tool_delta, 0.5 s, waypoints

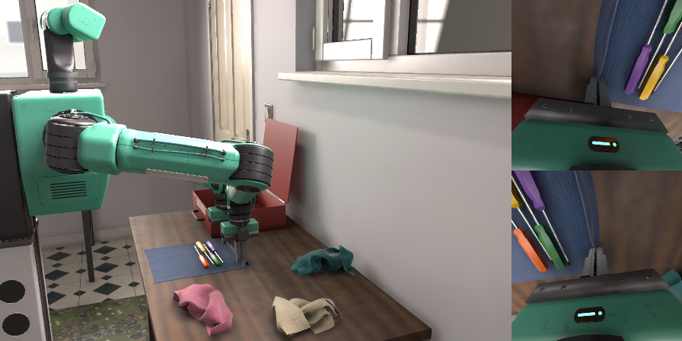R -57 604 1344, 0 100 0, 94 0 33, 3. L -113 604 1498, 0 100 0, -94 0 -34, 3. Base. Camera 618, 0 23 97, 100 2 0

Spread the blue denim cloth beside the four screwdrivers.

R499498502500500500501 L499502502500500500497 B500500500
